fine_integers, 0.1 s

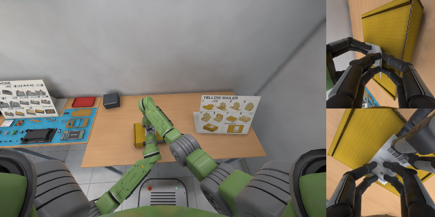R 495 88 89, 1 0 -100, -74 67 0, 11, tips 19 -14 146, 18 13 145, -18 14 146, -18 -14 145. L 423 77 100, 70 10 -70, -70 -10 -71, 0, tips 19 7 146, 18 -5 146, -18 -5 146, -18 7 146. Base. Head 0 55. Camera 100 -1 865, 57 0 -82, 0 -100 0
49463,8810,8918,-12691,28627,-4,1137,1866,-1441,14577,1842,1296,14505,-1842,1425,14559,-1842,-1412,14542,42260,7688,10047,-18566,16165,-6682,0,1877,714,14626,1842,-477,14573,-1842,-486,14579,-1842,715,14575,0,0,0,-7,9601

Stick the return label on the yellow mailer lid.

49202,8556,7261,-12784,28697,-26,0,1866,-741,14277,1842,396,14205,-1842,425,14159,-1842,-412,14142,42141,7615,10207,-18612,16195,-6676,0,1864,-280,14112,1842,461,14137,-1842,569,14058,-1842,-615,13877,-15,15,4,-5,9601
